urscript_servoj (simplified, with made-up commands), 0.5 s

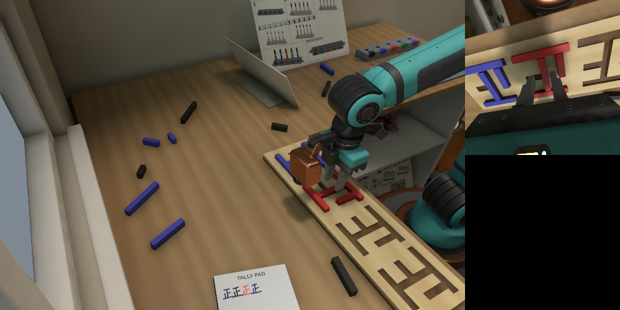R joints -59 -11 122 0 69 -10, 302 395 56, 0 0 -100, -93 36 0, 30. Base. Camera 92 987 644, 51 -56 -66, -74 -67 -1
servoj([-1.0239, -0.1892, 2.1216, -0.0021, 1.2119, -0.1794])
rq_move(186)
set_base([0.000, 0.000, 0.0000])

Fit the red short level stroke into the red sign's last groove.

servoj([-0.7887, -0.3326, 2.1761, -0.0017, 1.2951, -0.3406])
set_base([0.000, 0.000, 0.0004])
